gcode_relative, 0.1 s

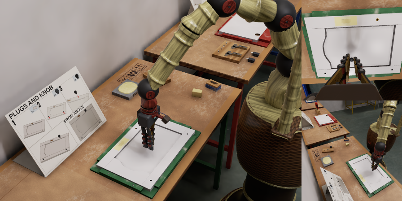R 442 405 84, 0 -2 -100, 4 -100 2, 13. Base. Camera -229 1390 1189, 45 -67 -60, -83 -55 -1

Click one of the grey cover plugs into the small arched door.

G91 G1 X-12.9 Y19.6 Z-0.2 A0.0 B0.0 C0.0 S6.8
